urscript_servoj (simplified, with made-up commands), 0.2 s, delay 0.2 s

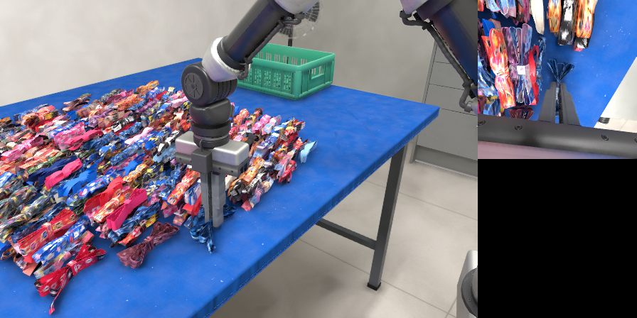R joints 3 34 -7 101 6 45 78, 519 -75 20, 0 0 -100, -100 2 0, 6. Torso joints 157. Camera 184 498 482, 39 -80 -45, -90 -44 0
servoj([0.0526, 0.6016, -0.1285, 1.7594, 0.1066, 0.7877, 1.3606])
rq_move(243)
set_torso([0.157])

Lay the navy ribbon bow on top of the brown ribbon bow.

servoj([0.0462, 0.5525, -0.1353, 1.7598, 0.0996, 0.8362, 1.3663])
rq_move(247)
